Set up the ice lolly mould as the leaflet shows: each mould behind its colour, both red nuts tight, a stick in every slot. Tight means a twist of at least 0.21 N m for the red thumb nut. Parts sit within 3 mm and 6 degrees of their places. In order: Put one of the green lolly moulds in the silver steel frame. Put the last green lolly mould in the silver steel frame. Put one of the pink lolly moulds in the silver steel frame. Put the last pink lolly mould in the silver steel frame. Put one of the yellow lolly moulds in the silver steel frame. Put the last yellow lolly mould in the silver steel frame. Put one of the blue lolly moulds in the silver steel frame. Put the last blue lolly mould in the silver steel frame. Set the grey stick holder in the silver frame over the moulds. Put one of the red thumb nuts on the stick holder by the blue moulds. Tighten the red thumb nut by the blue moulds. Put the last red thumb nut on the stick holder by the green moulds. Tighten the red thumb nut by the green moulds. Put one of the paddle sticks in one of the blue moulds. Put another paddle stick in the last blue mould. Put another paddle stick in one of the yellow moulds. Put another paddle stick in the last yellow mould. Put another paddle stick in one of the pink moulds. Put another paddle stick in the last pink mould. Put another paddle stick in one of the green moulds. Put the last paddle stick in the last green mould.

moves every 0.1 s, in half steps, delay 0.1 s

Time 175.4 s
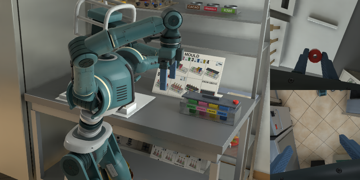C521 R532610554501600500532499595110e462583547 L494697805489599506539499592029e555651754

L606500455496456500500e548510419
L606500455496456500500e541508420
L606500455495456502500e534508421
L607500454496458503500
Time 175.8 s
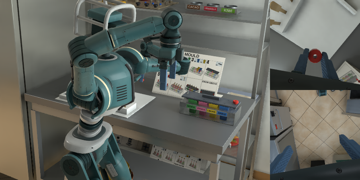C521 R532610554501600500532499595110e462583547 L516697796487599500509501600029e565652737

L606500455496458503500
L606500455496456503500
L604500455497456505500e517472437
L604500455497458505500e514468438
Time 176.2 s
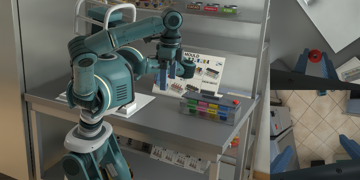C521 R532610554501600500532499595110e462582546 L539697786485599494478503597029e571652721

L606498455497458505500
L606500455497456505500e506472454
L606500455498456508500e504466462
L603498456498458508500e502476474
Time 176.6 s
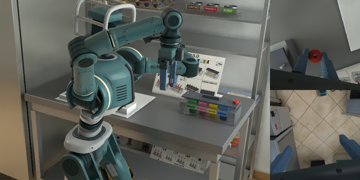C521 R532610554501600500532499595110e462583547 L561697777484598488449502586029e573646709

L589498462499464506500e501488485
L573502468498470504500e501490489
L552500477499478502500e500488496
L531500487499486502500e500488500
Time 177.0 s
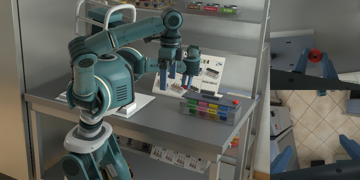C521 R532610554501600500532499595110e462583547 L579697769483597483430500571029e573643705

L514500494e500490500
hold
hold
hold
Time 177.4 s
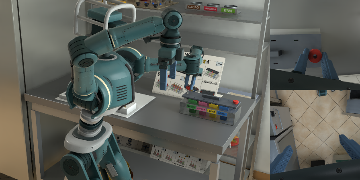C521 R532610554501600500532499595110e462582547 L582697768483597482427500568029e573641705

L499508502
L497516501
L497522501
L497520501
L500516500
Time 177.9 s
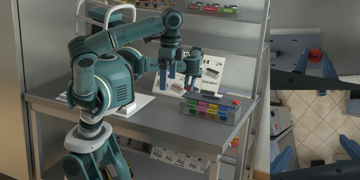C521 R532610554501600500532499595110e462582547 L581700768483597482427500568029e573642705

L500514500502500501500
hold
L500504500
hold
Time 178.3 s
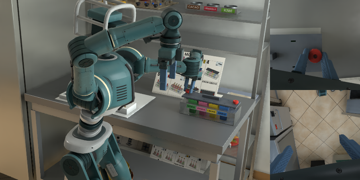C521 R532610554501600500532499595110e462582547 L581703768483597483427499568029e573644704

hold
L499500502500500500515
L499500502500500500510
hold
hold
